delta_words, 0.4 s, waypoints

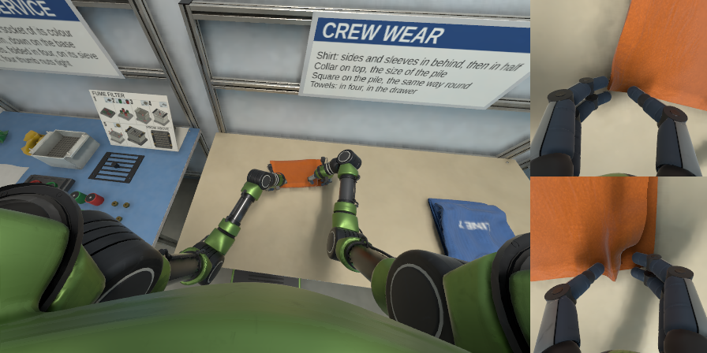R 278 827 437, 1 100 9, 100 -1 3, 37, tips 0 -29 145, 12 27 147, -12 25 147. L 51 822 412, 3 97 26, 97 -9 24, 24, tips 0 21 145, 12 -23 146, -12 -17 145. Base. Head 6 60. Camera 1654, 0 87 50, 100 0 0

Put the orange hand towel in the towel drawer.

R right 1 near 4 open 11t500495500i500505500m500508500 L left 3 up 1 near 4 tipaway 0 open 15t500508501i500495500m500491501 B500500500 E499500
